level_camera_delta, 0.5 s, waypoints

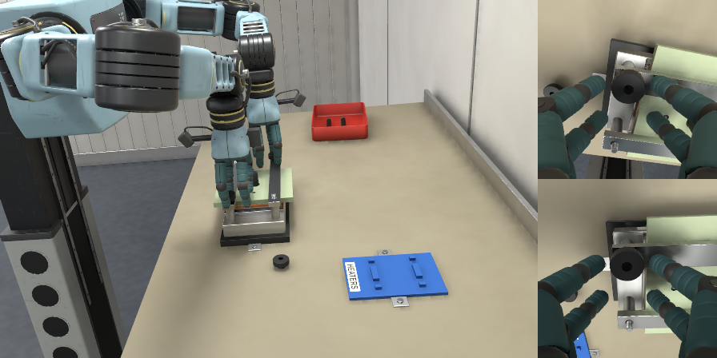R -98 433 876, 0 100 0, 5 0 100, 37, tips 19 -27 131, 19 27 131, -19 26 131, -19 -26 131. L -46 434 1048, -1 100 0, 15 0 -99, 38, tips 19 27 131, 19 -27 131, -19 -26 131, -19 26 131. Base. Camera 530, -4 42 91, 100 9 0

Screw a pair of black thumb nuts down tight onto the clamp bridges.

R486500519500344500499t500500500i500500500m500500500r500500500 L517500484500344500499i500500500m500501500r500500500 B500500500
